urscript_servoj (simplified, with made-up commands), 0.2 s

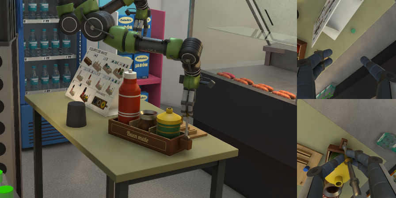R joints 21 29 57 33 -85 92, 615 -384 166, -6 -11 -99, -43 -89 13, 6, tips 0 -12 144, 12 7 144, -12 14 147. L joints -7 7 117 -38 -105 -127, 502 233 343, 0 0 -100, 46 89 0, 64, tips 0 41 146, 12 -40 147, -12 -40 147. Torso joints 827. Base. Camera 247 -1935 666, 13 95 -28, 99 -13 5
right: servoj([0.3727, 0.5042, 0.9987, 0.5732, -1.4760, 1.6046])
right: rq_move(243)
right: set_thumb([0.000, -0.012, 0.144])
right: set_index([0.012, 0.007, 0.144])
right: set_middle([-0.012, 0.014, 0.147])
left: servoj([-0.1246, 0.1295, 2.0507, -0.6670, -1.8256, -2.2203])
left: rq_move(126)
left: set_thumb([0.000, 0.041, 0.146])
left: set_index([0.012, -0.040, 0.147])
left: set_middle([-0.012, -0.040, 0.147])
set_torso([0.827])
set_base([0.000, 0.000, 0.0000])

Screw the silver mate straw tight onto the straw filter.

right: servoj([0.3571, 0.4196, 1.1321, 0.4697, -1.1986, 2.1650])
right: rq_move(255)
right: set_thumb([0.000, -0.001, 0.139])
right: set_index([0.012, 0.004, 0.143])
right: set_middle([-0.012, -0.002, 0.141])
left: rq_move(125)
left: set_index([0.012, -0.039, 0.147])
